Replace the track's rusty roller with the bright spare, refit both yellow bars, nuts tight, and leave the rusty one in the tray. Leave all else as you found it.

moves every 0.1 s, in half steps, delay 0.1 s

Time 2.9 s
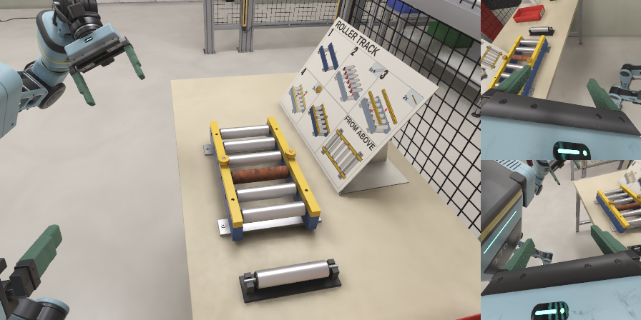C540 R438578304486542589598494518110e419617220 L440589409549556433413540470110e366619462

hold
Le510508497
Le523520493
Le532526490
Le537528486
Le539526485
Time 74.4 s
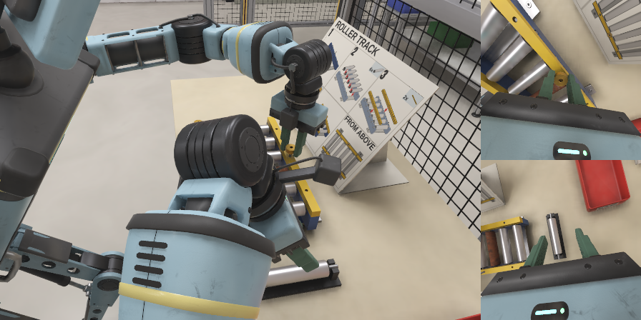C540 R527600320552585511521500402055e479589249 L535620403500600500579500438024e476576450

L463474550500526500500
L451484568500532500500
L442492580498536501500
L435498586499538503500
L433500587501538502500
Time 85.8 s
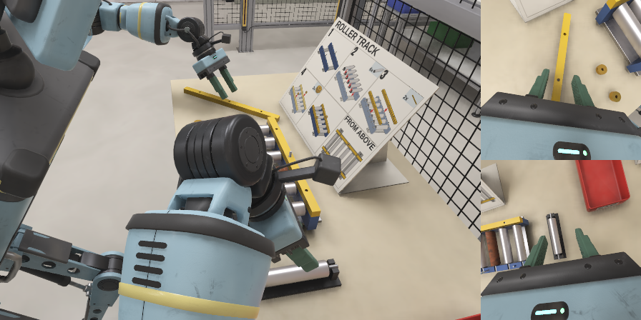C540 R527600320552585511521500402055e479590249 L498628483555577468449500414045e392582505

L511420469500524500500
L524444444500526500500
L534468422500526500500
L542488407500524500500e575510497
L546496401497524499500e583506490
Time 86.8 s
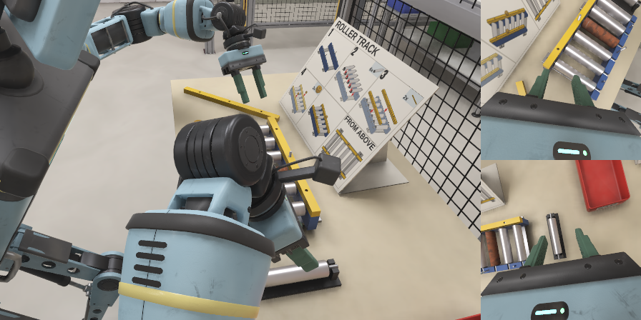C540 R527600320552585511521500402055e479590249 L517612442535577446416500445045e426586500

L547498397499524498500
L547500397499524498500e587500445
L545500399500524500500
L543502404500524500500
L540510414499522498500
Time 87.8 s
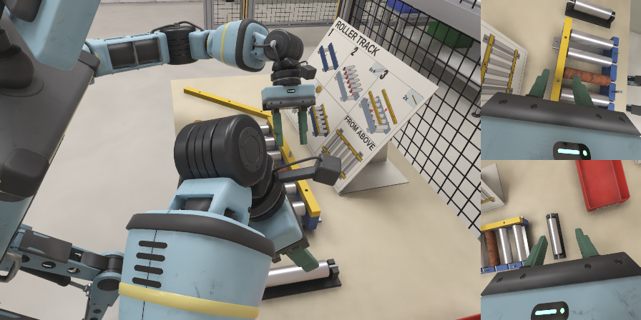C540 R527600320552585511521500402055e479590249 L536616402514577438402500478045e463590473

hold
L502516499500500500497
L502530499500498500491
L502540499
L501540502
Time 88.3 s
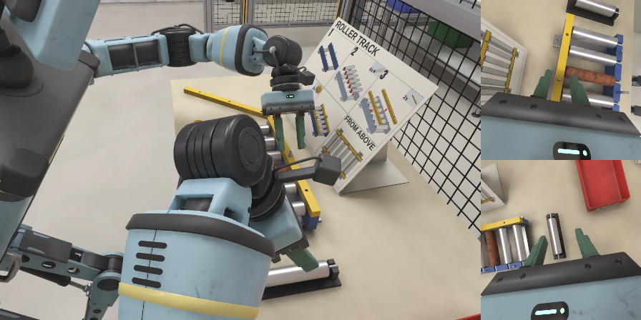C540 R527600320552585511521500402055e479590249 L536620402515577438403501478036e463591473

L500534500
L500520500
L500510500
hold
hold
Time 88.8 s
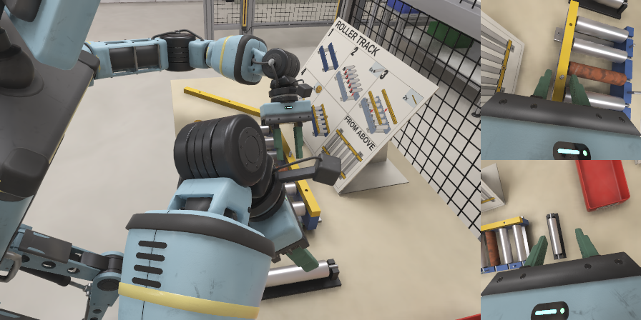C540 R527600320552585511521500402055e479590249 L536626402515577438403501478036e462595473

L500500500500500500474
hold
hold
hold
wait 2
L500488500
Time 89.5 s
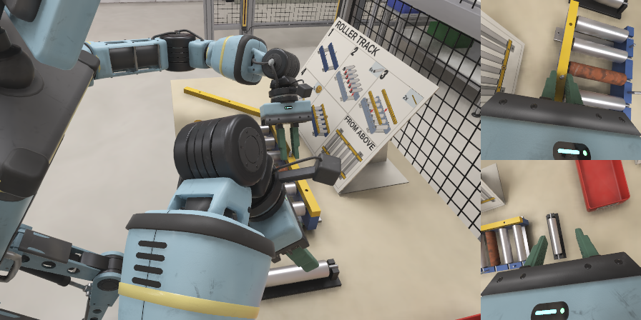C540 R527600320552585511521500402055e479590249 L536626402515577438403501478018e462595474

R499500504 L500476500
R497504522e507488508 L499464503
R495508544e516478524 L496460508
R493512569e530488547 L492460528
R492516587500500500497e538498567 L487468550
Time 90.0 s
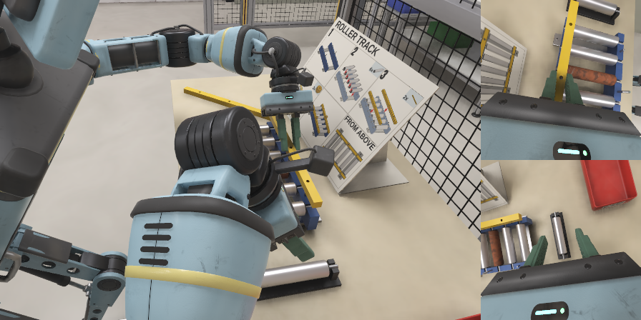C540 R526601326552585511520500402055e481587251 L536619402515576437403501478018e462592474

R489518598e538490572 L479478578
R490518600e533476576 L472484591e456492548
R489518598e530484581 L469488600e449490550
R488518600500500500496e526496586 L470490602e450494546
R490520600e522502589 L470490602e450498539
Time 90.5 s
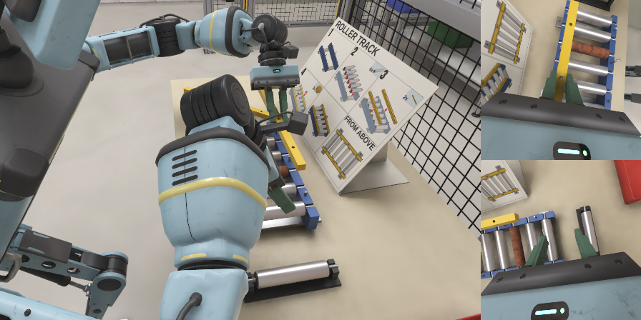C540 R523606352552585511520500402048e490584271 L528614425515577438403501477018e452589485

R489520598 L470490602e451494537
R489522596 L469492600e453494532
R490526594 L472492595e456494527
R492536587 L475492579e469490521
R491546576502498499497 L482494561
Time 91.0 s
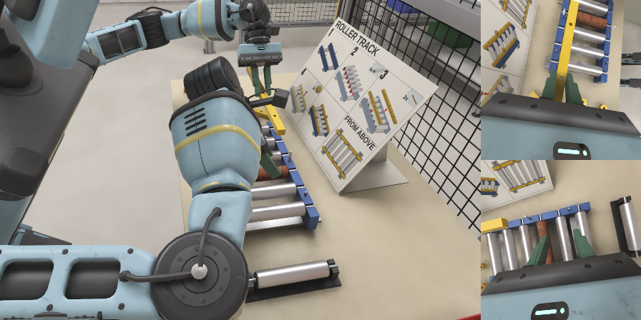C540 R521613378551585510520499402048e494584296 L520612452515577438403501477018e439588494

R494544559 L491496532
R496536541 L497498509
R498522521500500500497
R499508509500500500497
hold
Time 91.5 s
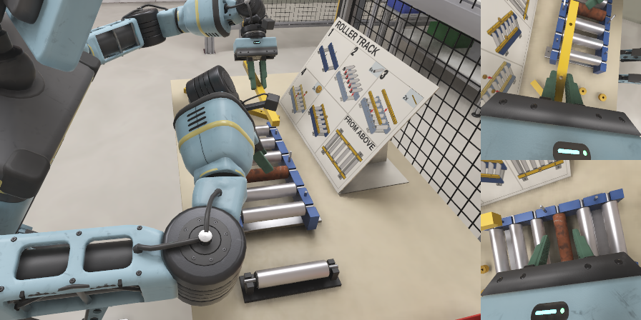C540 R519622390552585511521500402045e493589309 L518611457515577438403500477018e436587496

hold
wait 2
R499514498
R501528497
R501540497
R502542499
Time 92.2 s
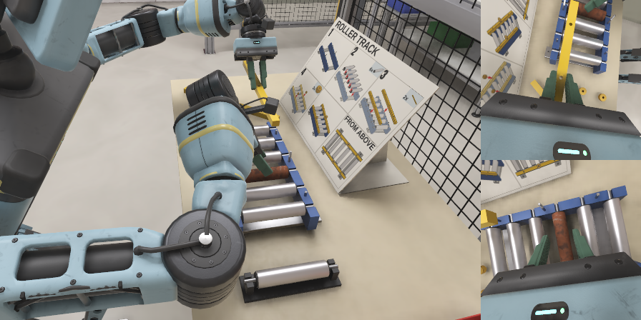C540 R519624390552585511521500402045e493591308 L518611457515577438403500477018e436587496

R500536500
R502526499
R500512500
R500504500
hold
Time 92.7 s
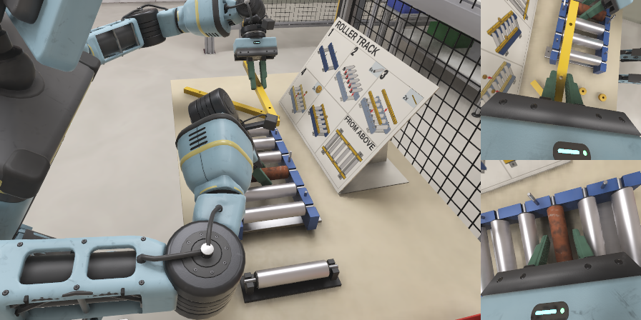C540 R520632390552585511521500402045e493595308 L518611457515577438403500477018e436587496

R500500500500500500475
hold
hold
hold
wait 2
R500490500
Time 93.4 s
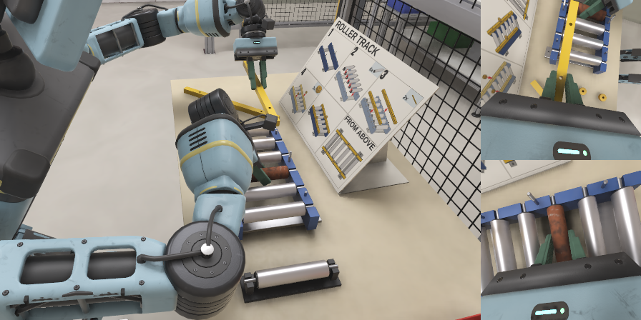C540 R520633390552585511521500402029e493595308 L518611457515577438403500477018e436587496

R500478500
R500462500
R501448496
R511444482
R523448465
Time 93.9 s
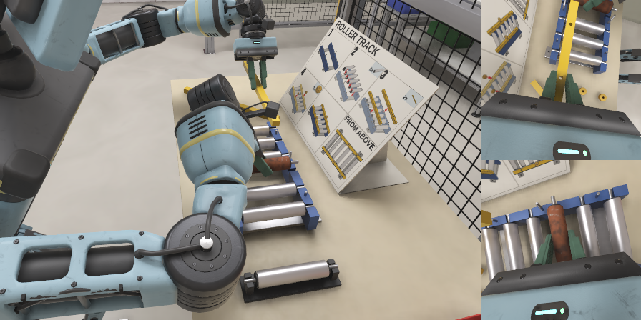C540 R520624389552585511521500402029e493592308 L518611457515577438403500477018e436587496

R539464444500498500500
R550480427
R557492417
R558498412e495498420
R560500411e491498421
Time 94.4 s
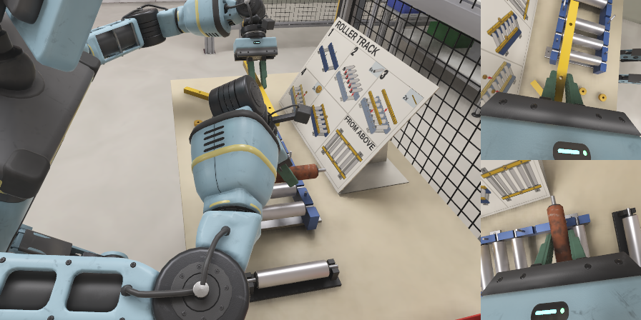C540 R532617372551585512522500402029e494588293 L518611457515577438403500477018e436587496

R560500411500498500500e489500426
R560500411
R559498410
R559498410
R560500411
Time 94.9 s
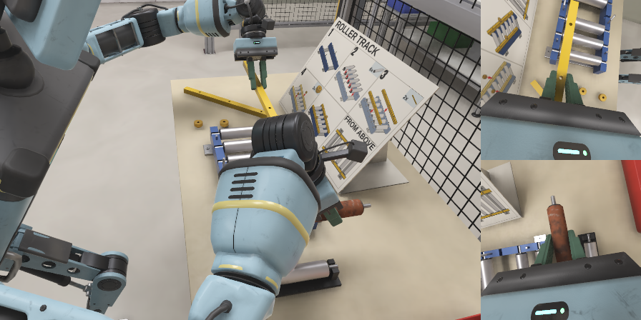C540 R548617348551585512523500403029e491588274 L518611457515577438403500477018e436587496

R560500411500498500500
R560498411
R559498410
R559498410
R560498411499498498500
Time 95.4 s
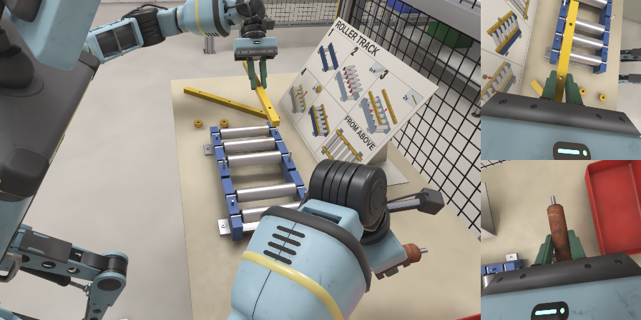C540 R565618324551585513524501403029e487589262 L518611457515577438403500477018e436587496

R560498411
R558500412
R557502415500500500500
R550514425
R539528444
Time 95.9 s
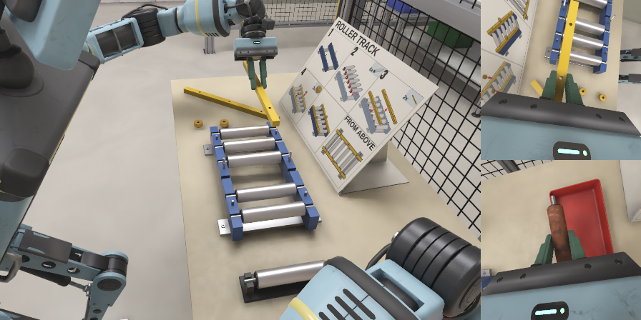C540 R581618301551585514525501403029e486588259 L518611457515577438403500477018e436587496

R523540465497498499500
R512540484
R504526494500500500500
R500508500
hold
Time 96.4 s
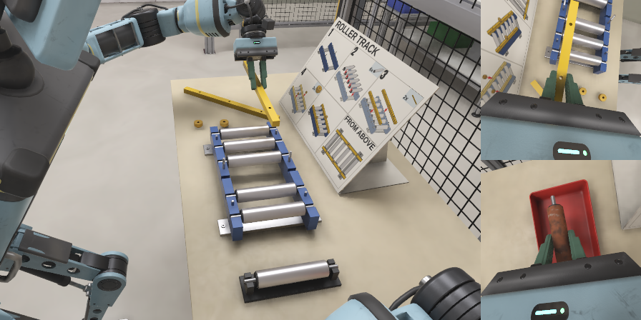C540 R586626294551585514526500403029e486591261 L518611457515577438403500477018e436587496

hold
R504508494
R507518489500502500500
R506532492
R503542495
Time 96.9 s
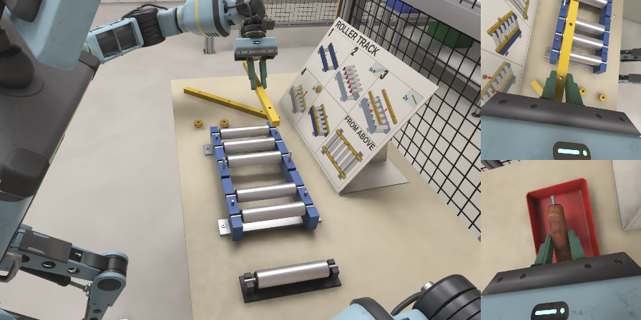C540 R586629293551585513525500403029e486592261 L518611457515577438403500477018e436587496

R501542497
R499534498
R498524501
R498516501
hold
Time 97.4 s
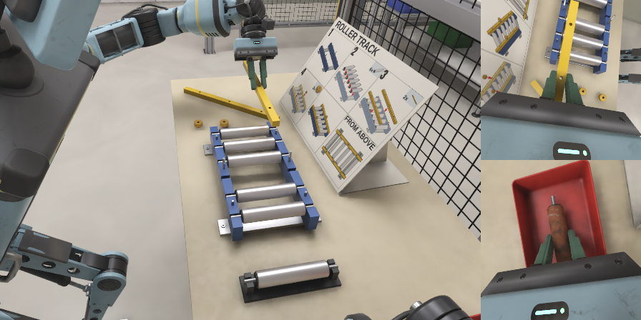C540 R587639292551585513525500403029e486596261 L518611457515577438403500477018e436587496

hold
hold
hold
R500500500500500500521
hold
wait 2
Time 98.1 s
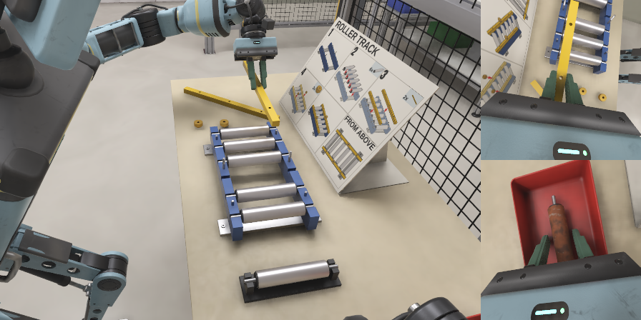C540 R587639292551585513525500403050e485597261 L518611457515577438403500477018e436587496

hold
hold
R500482500
R498462501
R493446504
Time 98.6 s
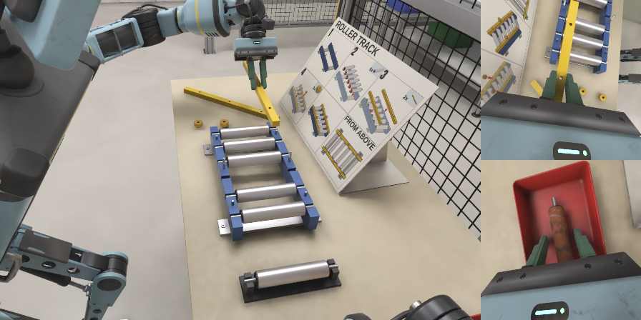C540 R587636292551585513525500403050e486596261 L518611457515577438403500477018e436587496

R485440511
R467450523
R448466535500502500503e485484467
R433484547
R423494554
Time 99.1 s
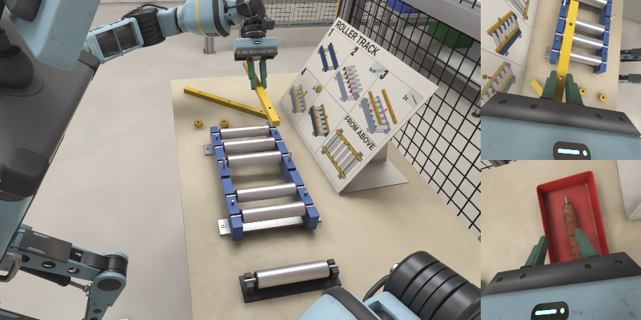C540 R578624298552585513524500403053e484591256 L518611457515577438403500477018e436587496

R418502558
R418502560
R418502560
R418502558501502502503
R416502559
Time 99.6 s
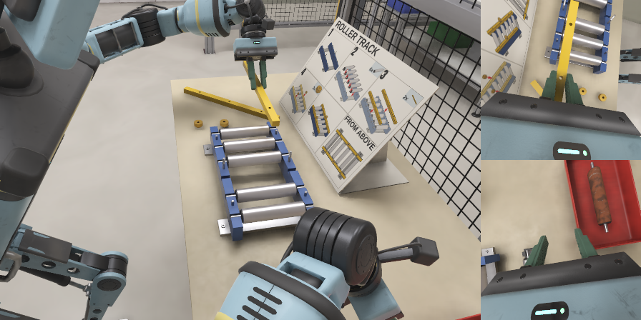C540 R556624314552585512524500403053e479592249 L518611457515577438403500477018e436587496

R418502560
R422504559
R429506552e508500512
R443508539
R460510527500500500500
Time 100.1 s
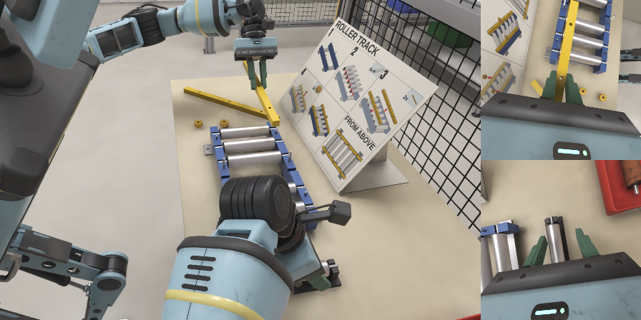C540 R535625328552585512523500403056e480594251 L518611457515577438403500477018e436587496

R480510515
R494504506
hold
hold
R500512500500502500500
R500526500500504500494
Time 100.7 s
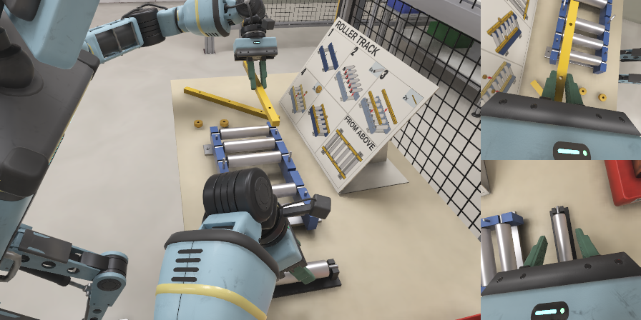C540 R532626331552585512523500403056e481594252 L518611457515577438403500477018e436587496

R500538500
R500542500
R500536500
R500524500
R500512500
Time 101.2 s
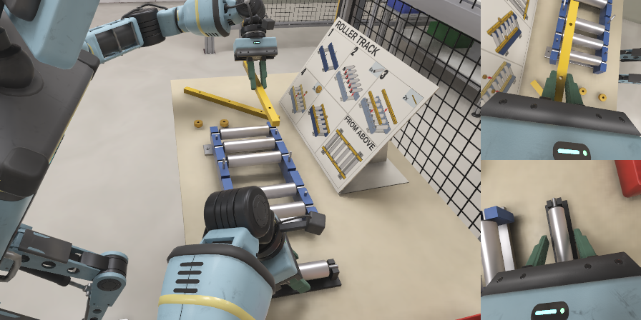C540 R532636331552585511521500402050e480599252 L518611457515577438403500477018e436587496

hold
hold
R500500500500500500470
hold
hold
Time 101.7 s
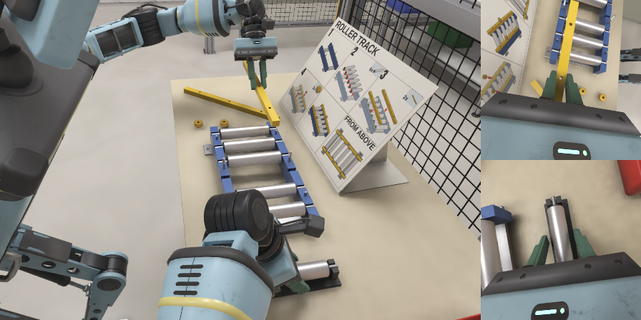C540 R532637331552585511521500402041e480600252 L518611457515577438403500477018e436587496

hold
hold
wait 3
R500488500
R498474501
R498452501
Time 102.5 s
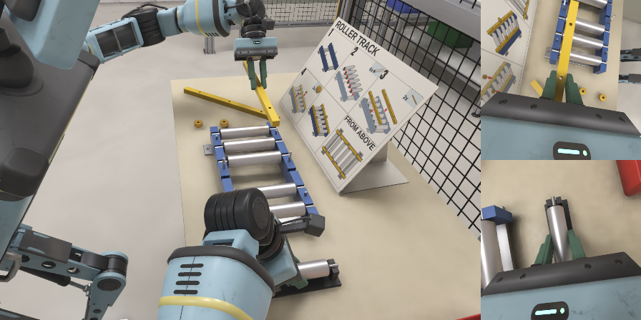C540 R532635331552585511521500402029e480600252 L518611457515577438403500477018e436587496

R499436504e510466505
R497432518e518460517
R493438536
R487458563
R483478585
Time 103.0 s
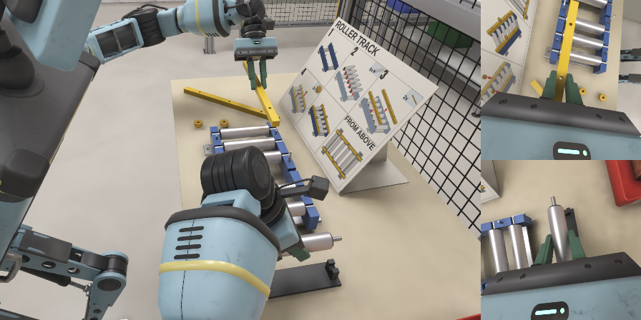C540 R531620336552585511521500402029e484592256 L518611457515577438403500477018e436587496

R481492598
R481498603 L501500502498500501500
R479500603
R479500603
R479498603e513488599
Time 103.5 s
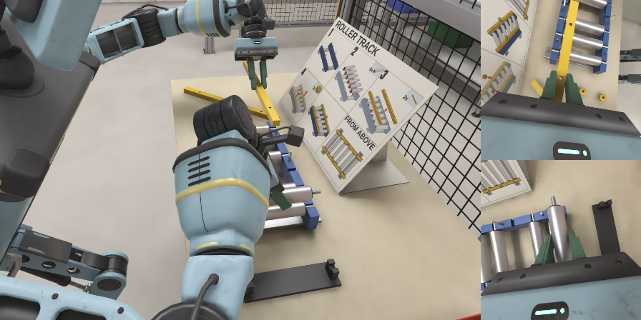C540 R525619363552585511521500402029e492590280 L518611457514576437403500477018e436587496

R481498603e507486599
R482506594
R483516579
R489524556502498499500
R491526532 L499498498
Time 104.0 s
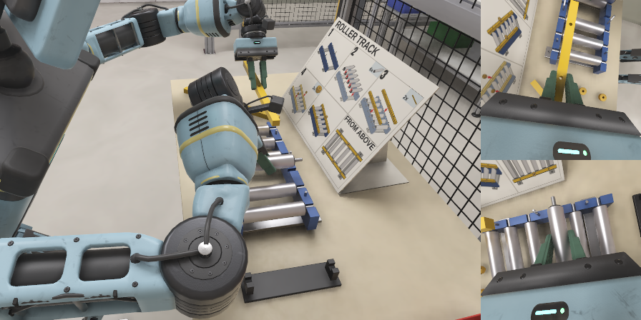C540 R521621387552585511521500402029e494589304 L518611458514576437403500477018e436587496

R496518514
hold
hold
hold
R499510498
R499520498
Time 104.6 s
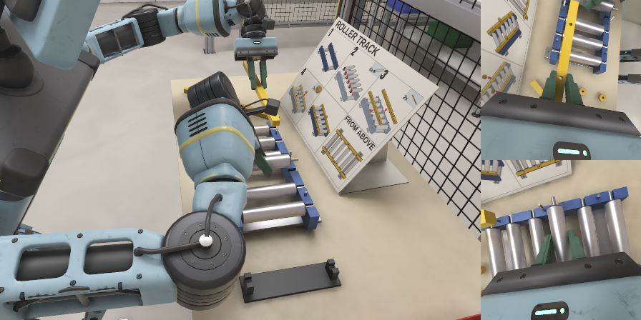C540 R520624390552585512522500402029e493591308 L518611457515576437403500477018e436587496

R499526498
R500524500
R500522500
R500518500
R500516500
